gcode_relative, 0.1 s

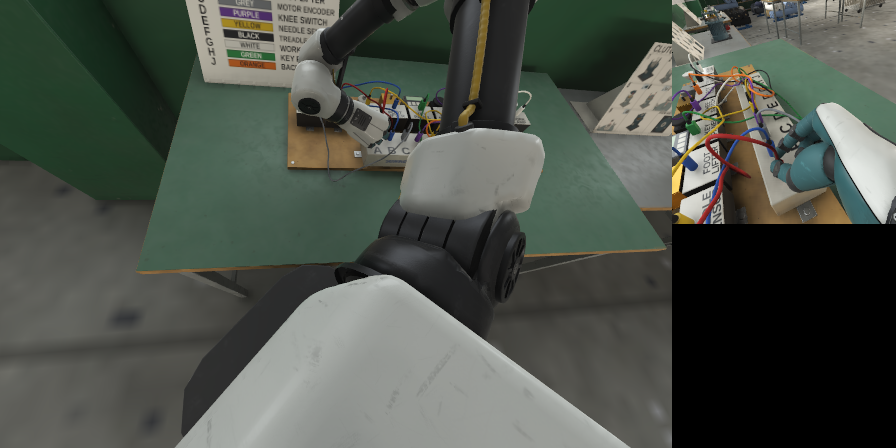R 284 -520 107, 1 -71 -70, -100 -8 6, 0, tips 16 37 124, 19 54 126, 7 43 73, -10 41 65, -21 39 58. Base. Head -50 60. Camera 108 -56 524, 18 -38 -91, -76 -64 12

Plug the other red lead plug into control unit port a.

M100 (middle) 0.0 0.1 -1.1
M100 (ring) 0.0 0.0 -1.2
